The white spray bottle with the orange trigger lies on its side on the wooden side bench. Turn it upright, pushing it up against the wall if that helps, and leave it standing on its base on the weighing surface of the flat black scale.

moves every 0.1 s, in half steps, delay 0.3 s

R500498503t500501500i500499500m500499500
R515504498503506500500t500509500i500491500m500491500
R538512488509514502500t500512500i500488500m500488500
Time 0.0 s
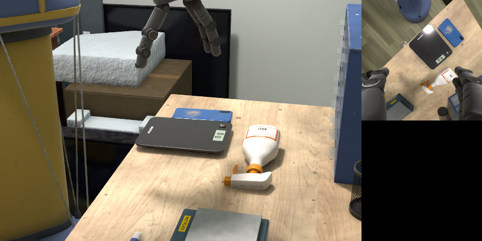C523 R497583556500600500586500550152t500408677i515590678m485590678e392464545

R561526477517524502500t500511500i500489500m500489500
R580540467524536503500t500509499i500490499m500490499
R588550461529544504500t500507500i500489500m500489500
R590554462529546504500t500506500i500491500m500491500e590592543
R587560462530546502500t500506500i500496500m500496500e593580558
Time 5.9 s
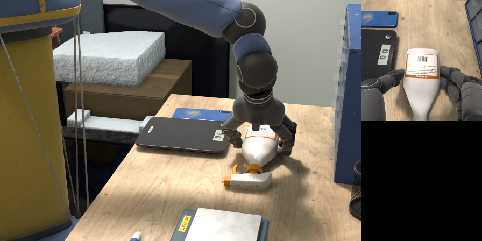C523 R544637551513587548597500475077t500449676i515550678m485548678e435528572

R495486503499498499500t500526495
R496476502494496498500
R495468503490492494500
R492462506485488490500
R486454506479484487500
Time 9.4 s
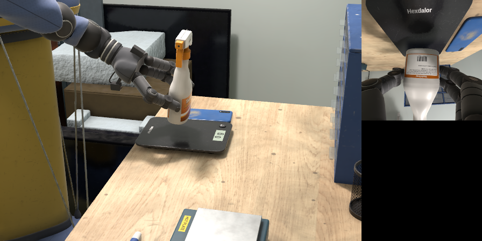C523 R496616576584550482525492596073t500451676i515547678m485546678e359508520

R500492506e479530497
Re489516498
R500496503
hold
hold
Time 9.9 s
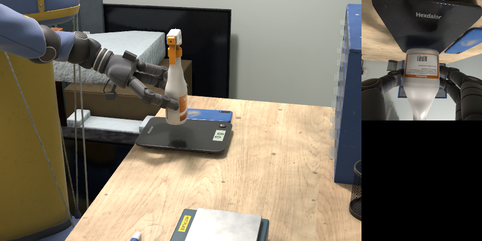C523 R494617576589543485517500599073t500451676i515547678m485546678e348524518

hold
R502496504
R506498505
R506498505
hold
hold
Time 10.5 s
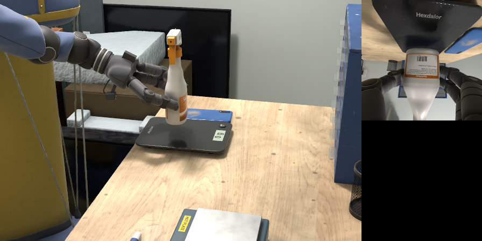C523 R494617576589542485517500599073t500451676i515547678m485546678e348525518

hold
R500506503
R500520503499500501500e486536501
R499528504e475556502
R497526503500500503500e482546503
R499522504e495530503
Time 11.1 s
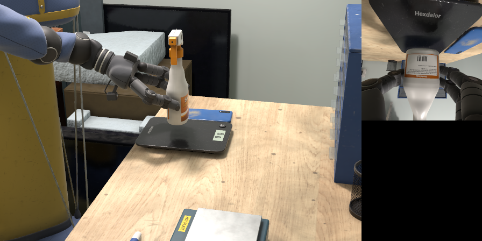C523 R495618576589542485517500599073t500451676i515547678m485546678e348526518

R500516503500500500500e500518503
R500510503
R500506503
hold
hold
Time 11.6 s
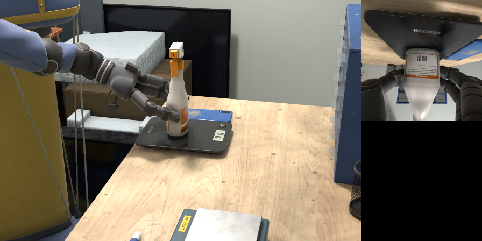C523 R495625577589544485517500599073t500451676i515547678m485546678e346536518

R500500503t500520497i500485498m500483498
Rt500507500i500495500m500494500
Rt500499500i500501500m500501500
Rt500498500i500502500m500502500
Rt500497500i500503500m500503500
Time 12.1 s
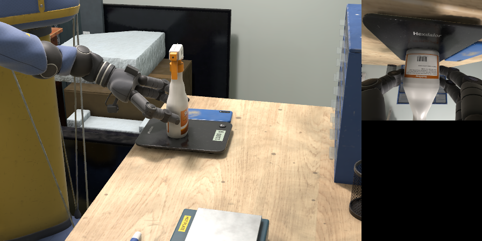C523 R495626576589543485517500599073t500451676i515547677m485546678e346536519

R500500503t500497500i500504500m500504500
Rt500488500i500512500m500513500
Rt500490500
Ri500508500
Rt500498500
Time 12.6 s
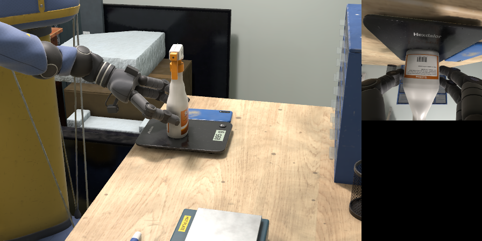C523 R495626576589544485517500599080t500447676i515551678m485549678e346537519

hold
hold
R499496504
R486490506
R469482508
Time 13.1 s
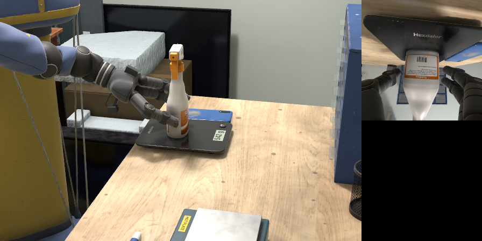C523 R495626576589544485517500599101t500438677i515561678m485561678e346537519

R445472510e426518493
R424462516e402522493
R413456517e405500493
R416454516e415482494
R436464515
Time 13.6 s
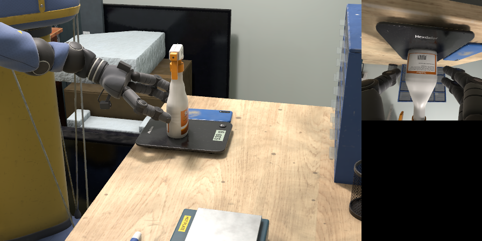C523 R488623578589544485517500599101t500438677i515561678m485561678e338537518

R457474513
R479486508
R495496503
hold
hold
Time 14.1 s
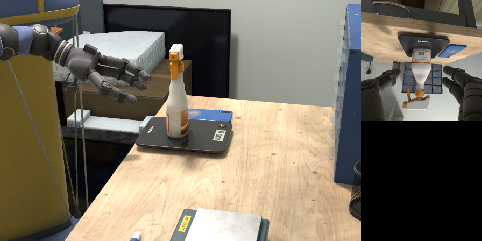C523 R469614581589544485517500599101t500438677i515561678m485561678e319536516

hold
hold
hold
R500498503
hold
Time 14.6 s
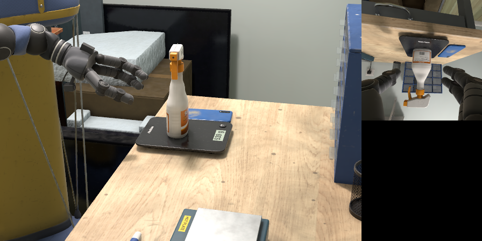C523 R468613581589544485517500599101t500438677i515561678m485561678e317536517

hold
hold
hold
hold
hold
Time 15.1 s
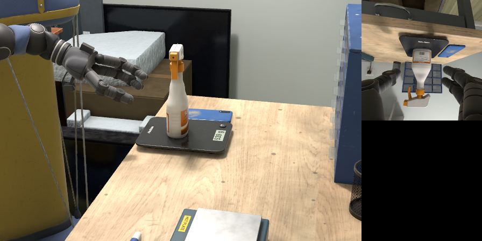C523 R468613581589544485517500599101t500438677i515561678m485561678e317536517

done
